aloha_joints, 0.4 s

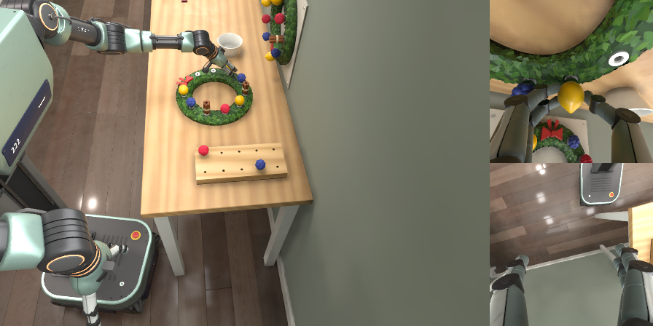R joints -14 144 126 -50 49 118, 397 -330 342, 0 0 -100, 0 100 0, 126, tips 0 -75 146, 12 74 147, -12 74 147. L joints 11 46 66 24 -52 -56, 535 680 69, 42 42 -80, -68 73 2, 30, tips 0 24 145, 12 -23 146, -12 -22 146. Torso joints 798. Base. Camera 641 -489 1048, 0 57 -82, 99 8 6
[0.190, 0.799, 1.147, 0.423, -0.905, -0.980, 0.24, 0.000, 0.024, 0.145, 0.012, -0.023, 0.146, -0.012, -0.022, 0.146, -0.247, 2.506, 2.202, -0.868, 0.851, 2.053, 1.00, 0.000, -0.075, 0.146, 0.012, 0.074, 0.147, -0.012, 0.074, 0.147, 0.798, 0.000, 0.000, 0.000]

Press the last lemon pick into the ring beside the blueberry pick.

[0.192, 0.800, 1.150, 0.425, -0.909, -0.979, 0.31, 0.000, 0.029, 0.145, 0.012, -0.029, 0.146, -0.012, -0.028, 0.147, -0.249, 2.507, 2.201, -0.867, 0.850, 2.052, 1.00, 0.000, -0.075, 0.146, 0.012, 0.074, 0.147, -0.012, 0.074, 0.147, 0.798, 0.000, 0.000, 0.000]
